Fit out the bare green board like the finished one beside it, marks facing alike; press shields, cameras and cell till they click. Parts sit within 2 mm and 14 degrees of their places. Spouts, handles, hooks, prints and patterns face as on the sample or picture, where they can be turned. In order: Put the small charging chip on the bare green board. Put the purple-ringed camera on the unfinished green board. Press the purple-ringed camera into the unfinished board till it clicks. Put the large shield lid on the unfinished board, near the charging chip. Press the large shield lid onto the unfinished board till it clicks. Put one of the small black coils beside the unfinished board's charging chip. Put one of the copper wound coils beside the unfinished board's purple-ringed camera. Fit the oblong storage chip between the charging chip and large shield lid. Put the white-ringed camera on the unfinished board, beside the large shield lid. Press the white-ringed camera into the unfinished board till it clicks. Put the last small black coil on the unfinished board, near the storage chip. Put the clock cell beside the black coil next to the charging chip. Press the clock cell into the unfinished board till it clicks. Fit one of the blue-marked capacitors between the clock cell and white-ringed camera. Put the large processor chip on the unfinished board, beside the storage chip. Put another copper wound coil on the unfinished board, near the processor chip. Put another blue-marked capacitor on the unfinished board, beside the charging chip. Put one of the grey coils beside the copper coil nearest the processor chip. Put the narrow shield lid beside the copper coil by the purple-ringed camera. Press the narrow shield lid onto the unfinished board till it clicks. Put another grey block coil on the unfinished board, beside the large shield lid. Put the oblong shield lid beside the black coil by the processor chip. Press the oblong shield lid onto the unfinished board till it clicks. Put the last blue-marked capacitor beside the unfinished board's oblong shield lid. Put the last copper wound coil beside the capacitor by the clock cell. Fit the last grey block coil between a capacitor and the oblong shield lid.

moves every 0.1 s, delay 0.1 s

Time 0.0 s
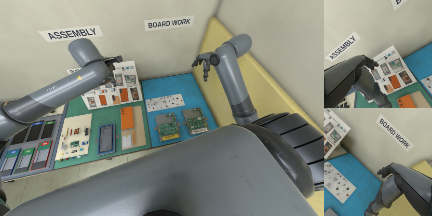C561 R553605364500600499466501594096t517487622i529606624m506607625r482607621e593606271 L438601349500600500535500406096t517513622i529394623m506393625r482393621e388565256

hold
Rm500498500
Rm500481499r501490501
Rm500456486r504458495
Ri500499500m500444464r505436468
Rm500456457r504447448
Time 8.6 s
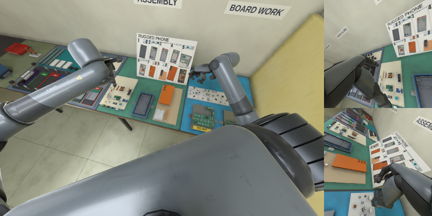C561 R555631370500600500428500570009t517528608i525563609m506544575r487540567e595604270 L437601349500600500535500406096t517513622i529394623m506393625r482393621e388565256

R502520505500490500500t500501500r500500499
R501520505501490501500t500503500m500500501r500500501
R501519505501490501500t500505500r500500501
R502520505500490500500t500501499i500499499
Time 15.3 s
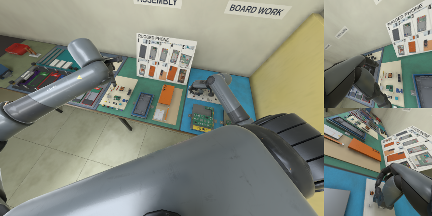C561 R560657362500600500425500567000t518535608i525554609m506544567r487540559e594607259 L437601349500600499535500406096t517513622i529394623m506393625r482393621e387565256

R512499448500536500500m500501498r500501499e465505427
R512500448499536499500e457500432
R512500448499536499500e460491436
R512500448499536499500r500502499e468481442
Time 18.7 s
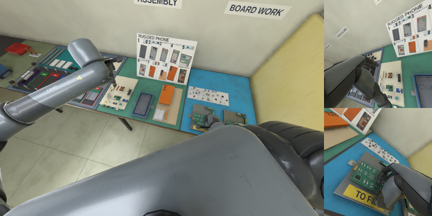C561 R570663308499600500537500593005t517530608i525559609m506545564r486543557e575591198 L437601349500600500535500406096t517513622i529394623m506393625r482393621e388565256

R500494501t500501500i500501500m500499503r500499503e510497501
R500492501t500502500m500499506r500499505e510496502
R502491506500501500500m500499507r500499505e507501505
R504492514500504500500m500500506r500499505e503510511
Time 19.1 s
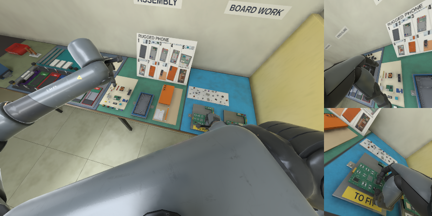C561 R571661308500600500538499592004t517531608i525560609m506544568r487542560e579590199 L437601349500600500535500406096t517513622i529394623m506393625r482393621e388565256

R508495526500508501500m500500505r500499505e500522521
R512498536500510501500r500499504e498531532
R514500544500512500500r500499503e496536541
R515501547500514500500m500500501e494535548
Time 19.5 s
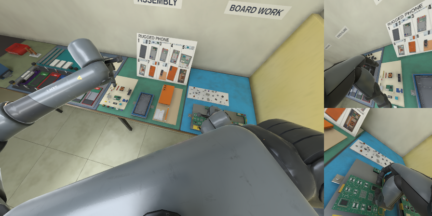C561 R575659321499600501549500587004t517532608i525560609m506544574r487541566e580598208 L437601349500600500535500406096t517513622i529394623m506393625r482393621e388565256

R515501549500515500500e493531553
R515501549500514500500
R515501549500514500500
R515501549500514500500
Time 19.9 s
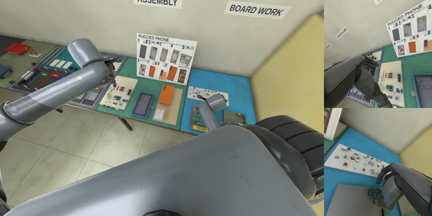C561 R582659343499600500567500574004t517532608i525560609m506544575r487540567e577612230 L437601349500600500535500406096t517513622i529394623m506393625r482393621e388565256

R515501549500514499500
R515501549500514499500
R514502545500513500500
R512503540501512500500
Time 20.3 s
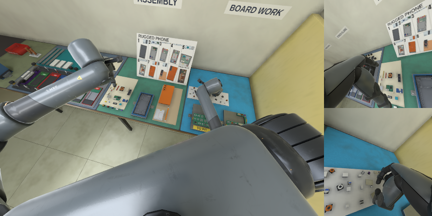C561 R588659365500600500582500558004t517532608i525560609m506544575r487540567e573617256 L437601349500600500535500406096t517513622i529394623m506393625r482393621e388565256

R509505529501509500500e499496534
R505504519501505499500
R503502508500502499500
R501500502
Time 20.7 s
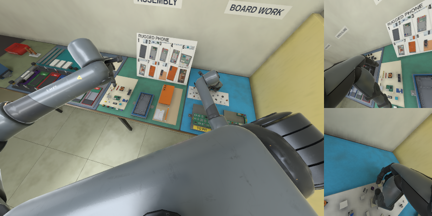C561 R592660376500600500588500547004t517532608i525560609m506544575r487540567e571615271 L437601349500600500535500406096t517513622i529394623m506393625r482393621e388565256

hold
hold
R499503500500500501500
R498506501
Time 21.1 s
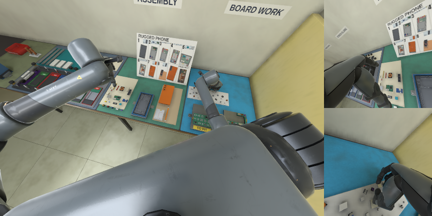C561 R592660377500600500588500547004t517532608i525560609m506544575r487540567e571615272 L437601349500600500535500406096t517513622i529394623m506393625r482393621e388565256

R498508501
R499509500
R500507499
R500505500
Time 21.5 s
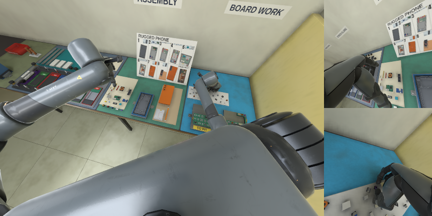C561 R591664377499600500588501547004t517532608i525560609m506544575r487540567e571615273 L437601349500600500535500406096t517513622i529394623m506393625r482393621e388565256

R500504500
R500502500t500503500i500497500
Rt500505500i500495500
hold
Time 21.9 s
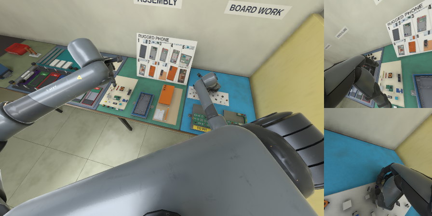C561 R591665377499600500588501547002t517533608i525559609m506544575r487540567e570615273 L437601349500600500535500406096t517513622i529394623m506393625r482393621e388565256

Rt500504500i500495500
Rt500499499i500499499
Rt501501498i500497498m500500499r500500499
Rt501503497i500497497m500500497r500500497
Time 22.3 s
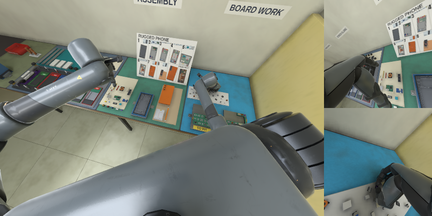C561 R591665377499600500588500547000t517536608i525555609m506544575r487540567e570615273 L437601349500600500535500406096t517513622i529394623m506393625r482393621e388565256

R500498500i500497498
R500494500i500496498m500500497r500500497
R500491500m500500497r500500497
R500489498m500500497r500500497
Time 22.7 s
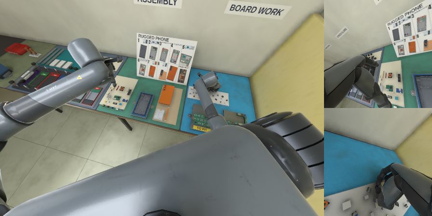C561 R591664377499600500588501547000t517535607i525555608m506544571r487540563e570615273 L437601349500600500535500406096t517513622i529394623m506393625r482393621e388565256

R500486492500497500500m500500497r500500497
R499486484500492500500
R498490471500486500500m500500497r500501497
R497493459500481500500
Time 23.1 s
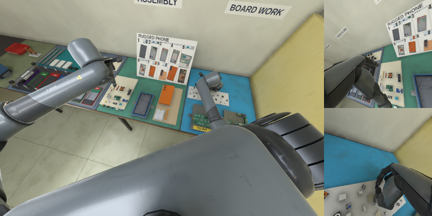C561 R591658372499600500584500555000t517535607i525555609m506544568r487540560e572616268 L437601349500600499535500406096t517513622i529394623m506393625r482393621e388565256

R496496449500477500500e520494436
R495498446500474500500m500501498r500501499e523486431
R495499448500475500500e521479435
R495500455500478500500e518476445
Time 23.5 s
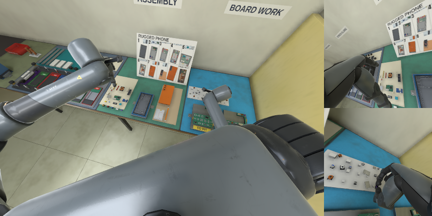C561 R589657350500600500559500581000t517535607i525555609m506544565r487541558e580614242 L437601349500600500535500406096t517513622i529394623m506393625r482393621e388565256

R496502468500484500500
R498504479500490501500
R499503490500495501500
hold
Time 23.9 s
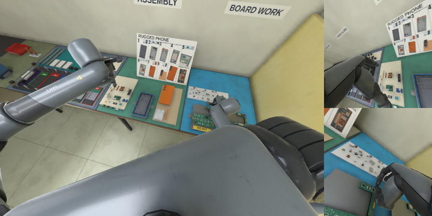C561 R588659336499600500541500591000t517535607i525555609m506545565r487542558e586605224 L437601349500600500535500406096t517513622i529394623m506393625r482393621e388565256

hold
R500503500
R500505500
R500506500500499500500
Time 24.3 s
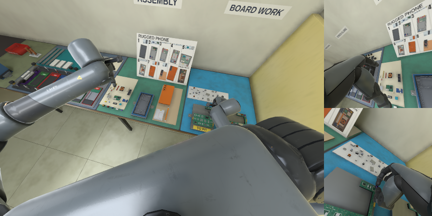C561 R587660336499600500540500592000t517535607i525555609m506545565r487542558e586605223 L437601349500600500535500406096t517513622i529394623m506393625r482393621e388565256

R500506501
R500506500
R500504500
R500502500
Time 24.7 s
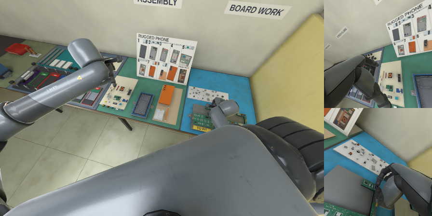C561 R587662336499600500539500592000t517535607i525555609m506545565r487542558e586605223 L437601349500600500535500406096t517513622i529394623m506393625r482393621e388565256

R500502500t500503499i500497498
Rt500501500i500499500
Rt500499500i500501500
Rt500498500i500502500
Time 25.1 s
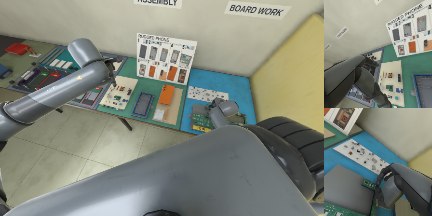C561 R587663337499600500539500592000t517535607i525555609m506545565r487542558e585605223 L437601349500600500535500406096t517513622i529394623m506393625r482393621e388565256

Rt500497500i500503500
Rt500497500i500503500
Ri500503500m500500501
Rt500500501m500499505r500499504
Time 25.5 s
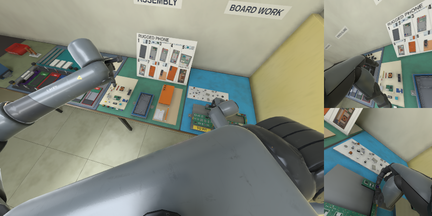C561 R587663336499600500539500592003t517532607i525558609m506545565r487542558e585605223 L437601349500600500535500406096t517513622i529394623m506393625r482393621e388565256

Ri500502500m500500506r500498506
Rt500501500m500500506r500498506
Rm500500505r500500505
Rm500499504r500500504
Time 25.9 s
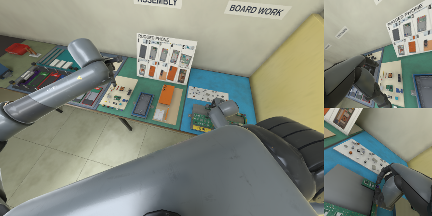C561 R587663336499600500539500592003t517533608i525560609m506544571r487540563e585605223 L437601349500600500535500406096t517513622i529394623m506393625r482393621e388565256

hold
R500499500
R500495500m500500501
R500492499
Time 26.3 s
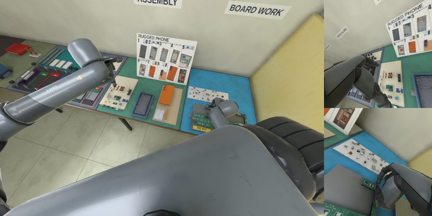C561 R587662337499600500539500592003t517533607i525560609m506543574r487540567e585605223 L437601349500600500535500406096t517513622i529394623m506393625r482393621e388565256

hold
R500498500
Rt500502500i500498500
R500500500t500505500i499496500
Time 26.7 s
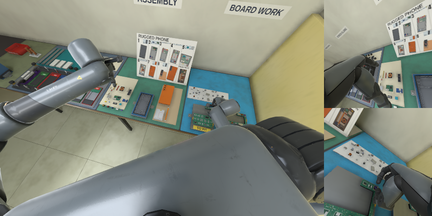C561 R587660337499600500539500592003t517533607i525560609m506544575r487540567e586605223 L437601349500600500535500406096t517513622i529394623m506393625r482393621e388565256

hold
Ri499495500
Rt500503500i499495500
Rt500503500
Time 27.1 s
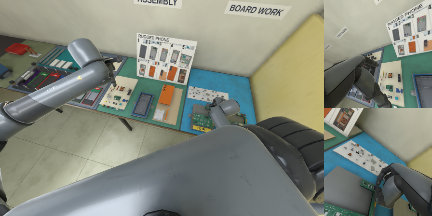C561 R587661336499600500539500592000t517537607i525555609m506544575r487540567e586605223 L437601349500600500535500406096t517513622i529394623m506393625r482393621e388565256

Rt500503500i499496500
R500502500t500504500
R500503500t501501499i500498499m500500499
R500504500t501502499i500497499m500500497r500500498
